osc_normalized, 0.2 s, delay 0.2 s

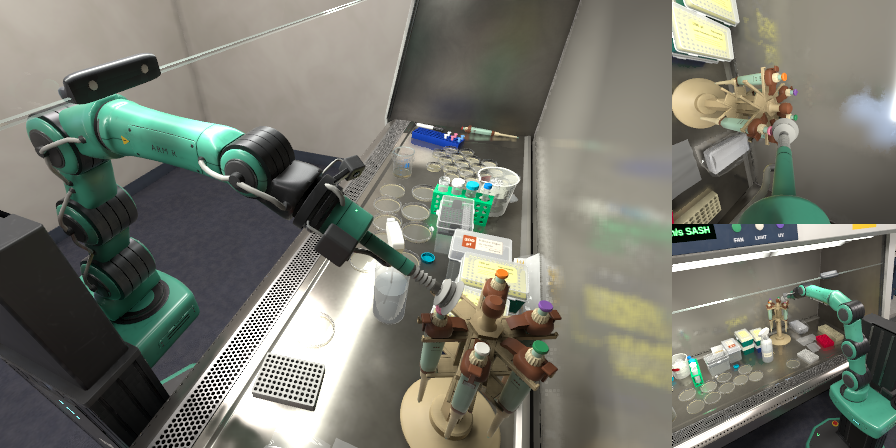R 62 -646 339, 0 -88 -48, 0 -48 88, 40. Camera -228 -636 660, 71 33 -62, 40 -92 -3

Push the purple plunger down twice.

[0.107, -0.244, 0.036, -0.011, 0.001, 0.036, -1.00]
